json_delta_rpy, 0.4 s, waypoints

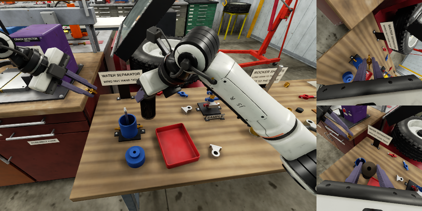R 506 160 241, 39 53 -75, 80 -60 0, 52. L 507 382 213, 51 -33 -79, 83 -5 56, 20. Base. Head 15 41. Camera 151 22 526, 72 20 -66, 26 -96 0

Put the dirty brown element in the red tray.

{"right": {"position": {"x": -5.4, "y": -99.8, "z": -69.5}, "rotation": {"roll": -0.3, "pitch": 0.4, "yaw": -11.1}, "grip": 0.37}, "left": {"position": {"x": -0.1, "y": 0.0, "z": 0.1}, "rotation": {"roll": 0.1, "pitch": 0.0, "yaw": 0.0}, "grip": 0.00}, "base": {"forward": -0.2, "left": 0.0, "turn_left": 0.0}, "head": {"pan": -0.1, "tilt": -0.1}}
